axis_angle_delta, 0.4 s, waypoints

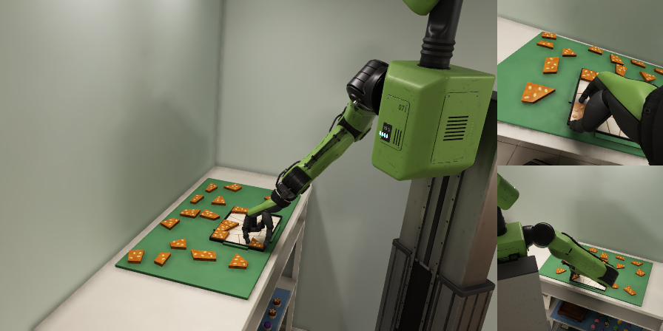R 268 -349 885, 15 29 -94, 68 -72 -12, 28, tips 14 16 125, 15 74 125, 6 43 69, -10 41 60. Base. Camera 823 800 1618, -38 -85 -36, -92 38 7

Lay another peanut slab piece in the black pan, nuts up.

position: -1.0 -1.2 4.0; rotation: -0.43 0.89 -0.13 3.9; gripper: 3.3; thumb: 0.1 -0.3 0.0; index: 0.0 0.6 0.0; middle: 0.0 0.0 0.5; ring: 0.0 -0.1 0.5
base: 0.0 0.0 0.0
